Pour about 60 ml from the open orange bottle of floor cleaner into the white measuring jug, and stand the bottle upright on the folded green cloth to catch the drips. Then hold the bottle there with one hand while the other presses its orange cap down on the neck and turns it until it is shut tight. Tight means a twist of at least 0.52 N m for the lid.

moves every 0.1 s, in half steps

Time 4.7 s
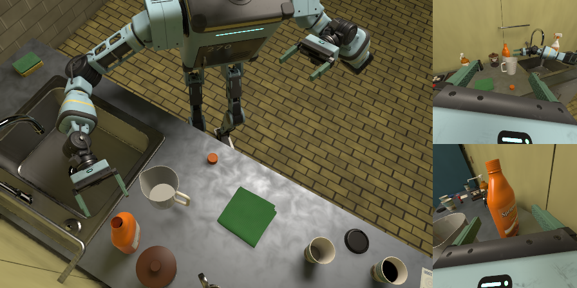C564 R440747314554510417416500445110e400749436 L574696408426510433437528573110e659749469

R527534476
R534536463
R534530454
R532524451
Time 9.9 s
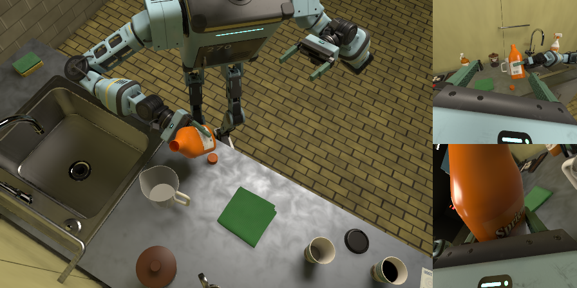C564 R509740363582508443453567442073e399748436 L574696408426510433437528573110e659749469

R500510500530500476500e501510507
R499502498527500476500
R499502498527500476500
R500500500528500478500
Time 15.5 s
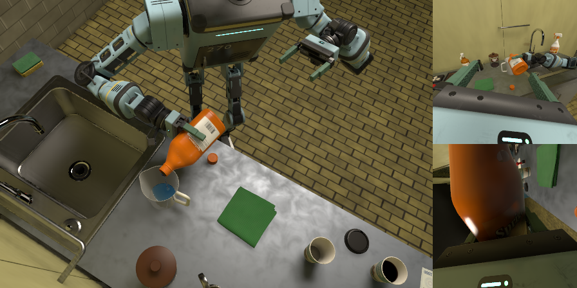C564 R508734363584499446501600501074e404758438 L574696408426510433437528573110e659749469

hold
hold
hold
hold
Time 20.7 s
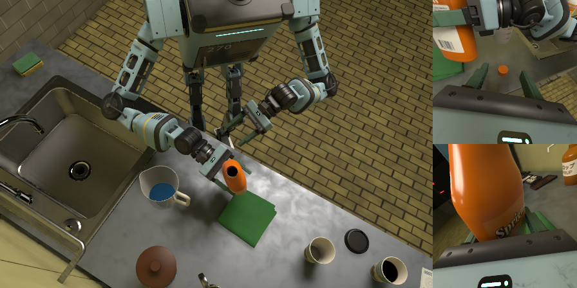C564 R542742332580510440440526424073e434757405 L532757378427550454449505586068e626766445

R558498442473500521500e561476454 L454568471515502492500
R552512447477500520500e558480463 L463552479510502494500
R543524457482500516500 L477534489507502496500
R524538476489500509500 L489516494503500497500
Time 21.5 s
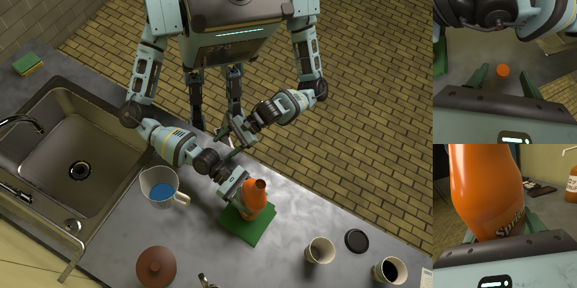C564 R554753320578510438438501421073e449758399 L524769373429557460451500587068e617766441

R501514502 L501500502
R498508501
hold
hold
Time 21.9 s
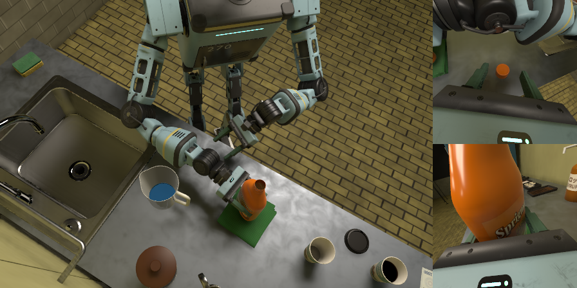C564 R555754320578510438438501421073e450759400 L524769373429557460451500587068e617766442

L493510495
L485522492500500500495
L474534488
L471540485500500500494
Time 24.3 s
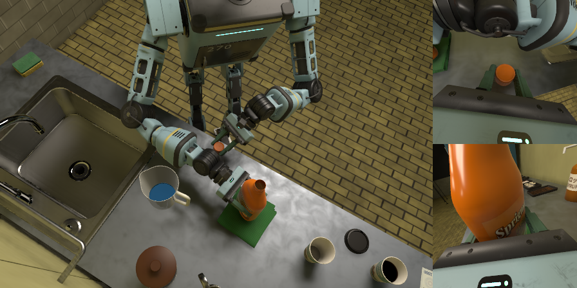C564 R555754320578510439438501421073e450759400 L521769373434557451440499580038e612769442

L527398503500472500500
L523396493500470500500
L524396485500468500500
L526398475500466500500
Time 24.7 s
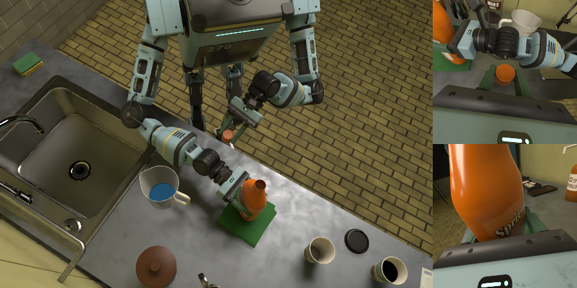C564 R555754320578510438438501421073e450759400 L527746373447558438424500565038e609760433

L525402465500464500500
L526406456500462500500e479414452
L529410448500458500500e499390453
L531418438500456500500e508374458
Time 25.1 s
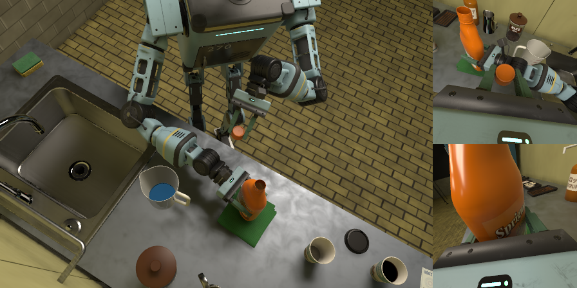C564 R555754320578510438438501421073e450759400 L534723363469558424407500537038e606741423

L533426429500452500500e504370468
R498508501 L534438420500450500500e492372478
L531458420498450501500e477392489
L529478421498450501500e464412495
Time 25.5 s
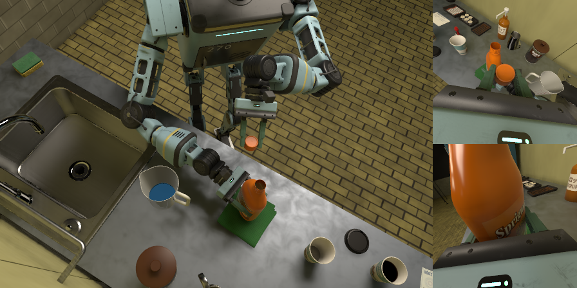C564 R555754320578510438438501421073e450759400 L542709346500558419400500500038e604714418

L523494435500458500500e459434499
L518500450500466500500e462452502
L512502465500476500500e467468502
L507502478500486500500e477480501
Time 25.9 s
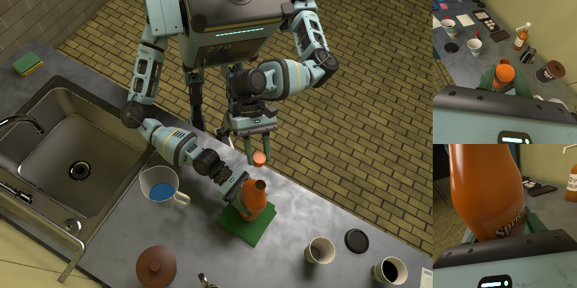C564 R555754320578510438438501421073e450759400 L546708335522558421404500473038e595702417

L504502489500494500500
hold
hold
hold
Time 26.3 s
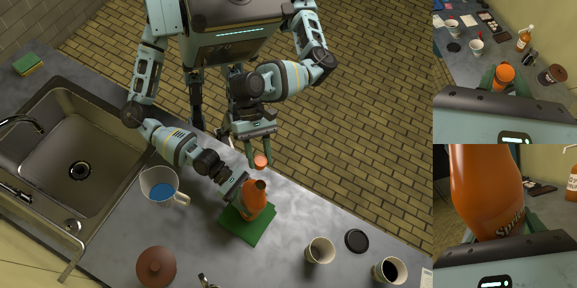C564 R555754320578510438438501421073e450759400 L547708334524558422404500471038e594701417

hold
L499508490493500498500
L501514480486500496500e507502499
L505522469479500494500e510500499
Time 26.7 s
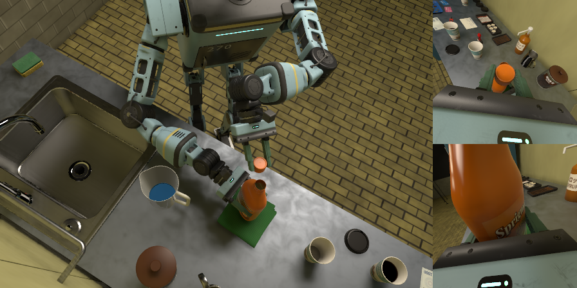C564 R555754320578510438438501421073e450759400 L547710331525553419404500471038e594702417

L505526464475500493500e511502501
L504528468475500493500e506500500
L503524473479500494500e503498500
L504514480486502496500e503496500
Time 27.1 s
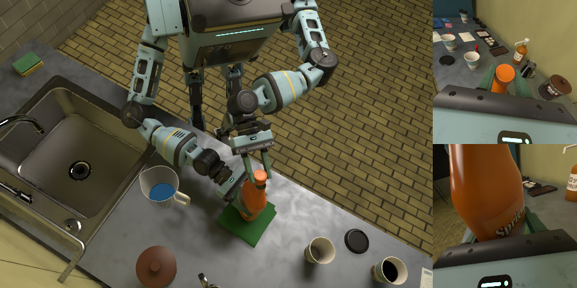C564 R555754320578510438438501421073e450759400 L548715325528537411405500470038e596701418

L504514486495500497500e498496501
L502508490499500498500e496490501
L501506489e497490503
L502508490e496492501
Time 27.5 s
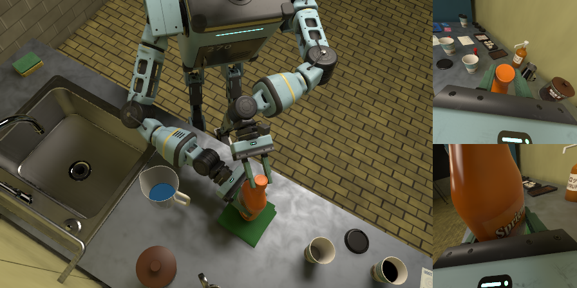C564 R555754320578510438438501421073e450759400 L549717322528534410404500471038e595700418

L504506489504500502500e493490501
L502508490511500504500
R498508501498500501500 L502510493518500505500
L503512495524500506500
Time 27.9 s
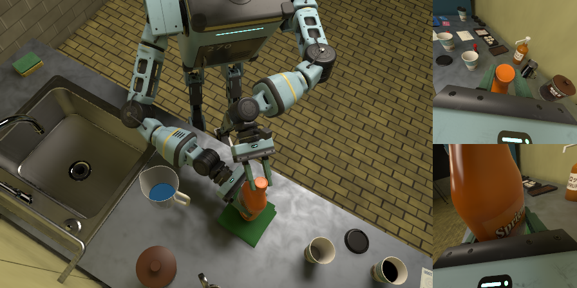C564 R555754320578510439438501421073e450758399 L549718321527542413404500471038e594698418

L502512496527500506500
L502508499522500507500
R497508503 L500506500515500505500
L500504500508500501500
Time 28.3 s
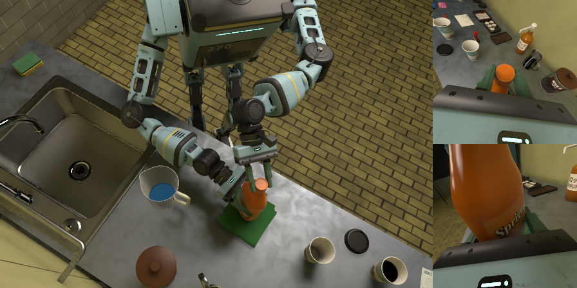C564 R555754320578510439438501421073e450759400 L549720321524556421404499471038e591698418

R498508501
hold
hold
L499508498
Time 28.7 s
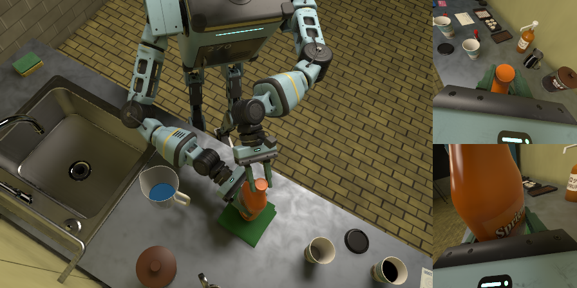C564 R555754320578510439438501421073e450759400 L549720321524557422404500471038e590697418

L499514498
L500514497
L500514497500504503500
L499514496501526502500
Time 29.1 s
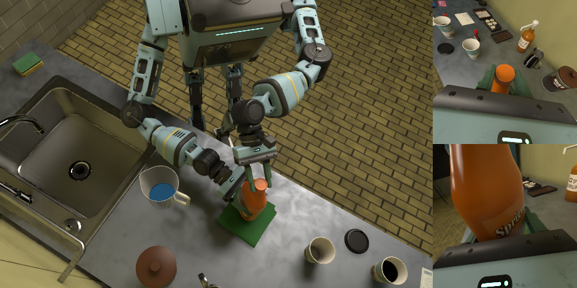C564 R555754320578509438438500421073e450759400 L549721321524557421404501471038e591698418

L496516495501550502500
L496516495501560502500
L496516495503562500500
L496516495503562500500
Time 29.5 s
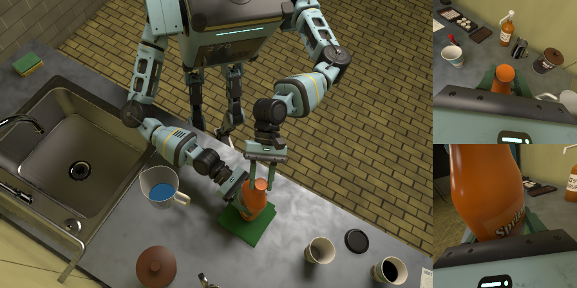C564 R555754320578510438438500421073e450759400 L548721321490557418401500512038e608701419

L496518495503562497500
L497518497503560497500e530520503
L499518496503556497500e514520501
L499518496503552497500
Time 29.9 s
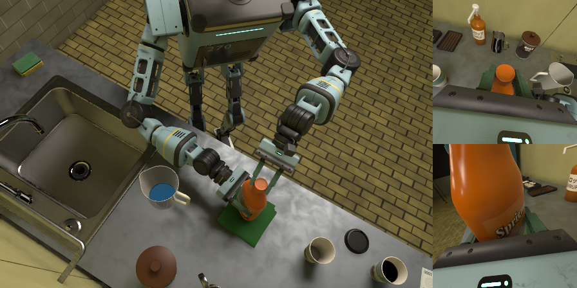C564 R555754320578510438438500421073e450759399 L547721322458556428413500550038e615705421

L500518494502552496500
L502518496502544496500
L502518496502522496500
hold
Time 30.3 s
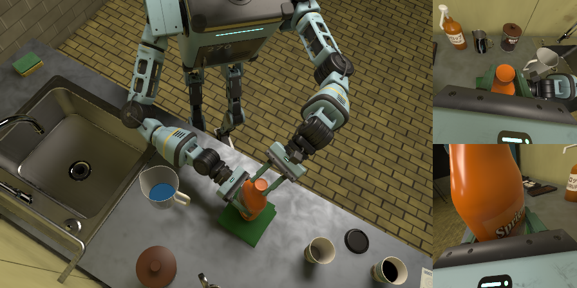C564 R555754320578510438438500422073e450759399 L547721322436556447435499576038e611709419

L503518495502500496500
hold
hold
L500502497500500500500
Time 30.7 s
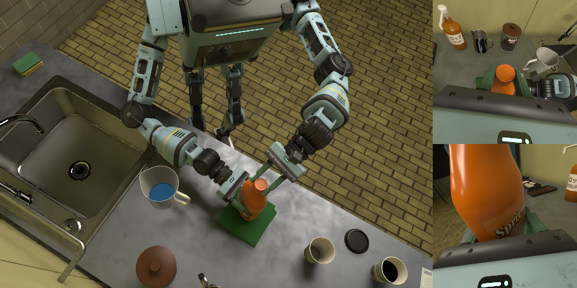C564 R555754320578510438438500422073e450759399 L547721322436556447436500577038e611709419

hold
hold
hold
L500500500
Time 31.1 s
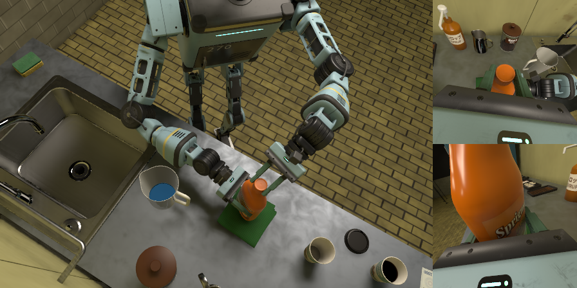C564 R555754320578510438438500421073e450759400 L547721322436556447436499577038e611709419

hold
hold
hold
hold
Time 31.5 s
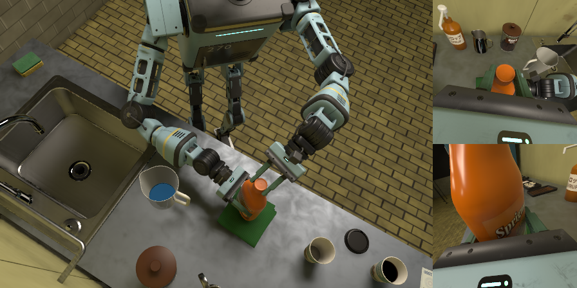C564 R555754320578510438438500421073e450759400 L547721322436556447436499577038e611709419

L502500499500500500514
hold
hold
hold
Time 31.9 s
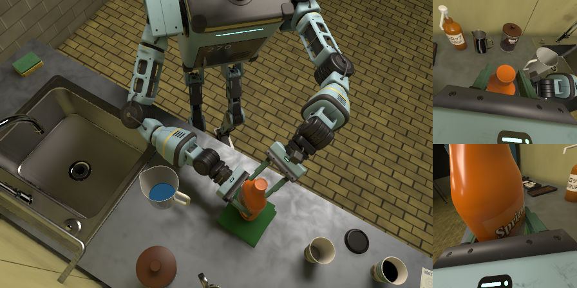C564 R555754320578510438438500421073e450759400 L547720322436556447436500577052e611709419

L499506498502490499500
L502508496502468496500
L506508495500452497500
L505510496500448500500e514480507
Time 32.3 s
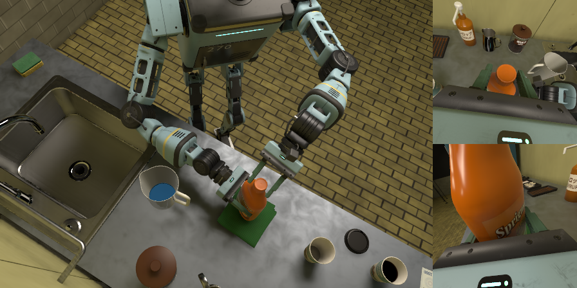C564 R555754320578510438438500421073e450759400 L547722321447558438424500565052e615706420

L505510496500446503500
L503504497500444503500
L503500497498442501500
L504500499500436500500
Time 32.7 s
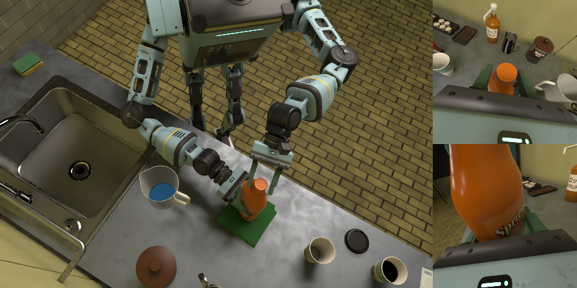C564 R555754320578510438438500421073e450759400 L548723321480557421403500525052e611701420

L506500498500422503500
L506498498500412503460
L503498500498440501460
L501500504500476500460
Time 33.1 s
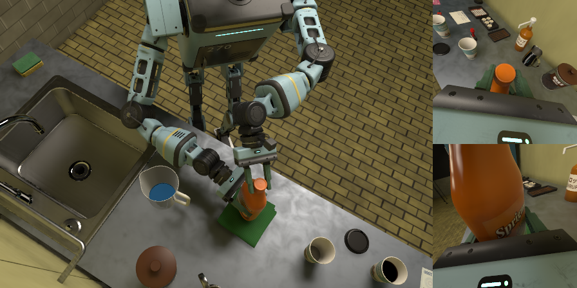C564 R554754320578509438438500421073e450760400 L549723321523557421404500472039e591697418

L506502500500496500490
L503502500500504500490
L499502498502526499490
L496504498502550499500
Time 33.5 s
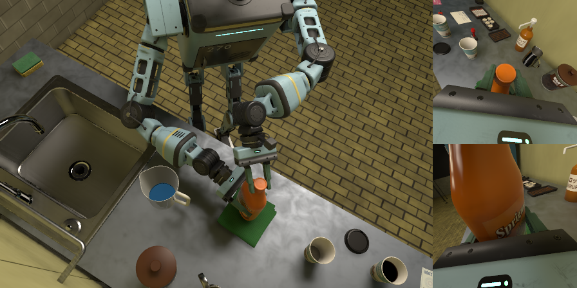C564 R554754320578510439438500421073e450759400 L549723321521557421403499474038e595698418

L499504498502560499500
L498504501502562499500
L496504501502562496500
L496506501502562496500
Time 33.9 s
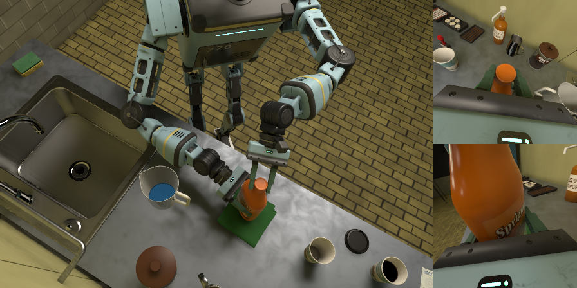C564 R555754320578510438438500421073e450759400 L548723321485557419402499518038e611701420

L498506501502558496500e532514506
L500506500500554494500
L500504500500552494500
L502504499500552494500
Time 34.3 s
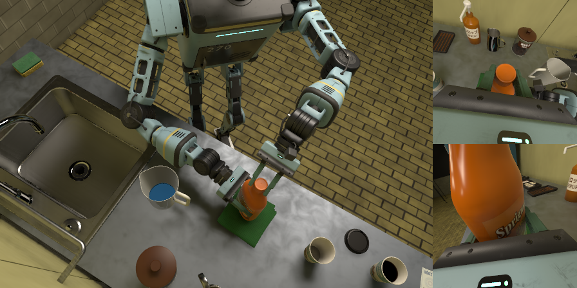C564 R555754320578510438438500421073e450760399 L547723321452557433418498557038e615706420

L504504499499544496500
L506504498497526497500
hold
hold
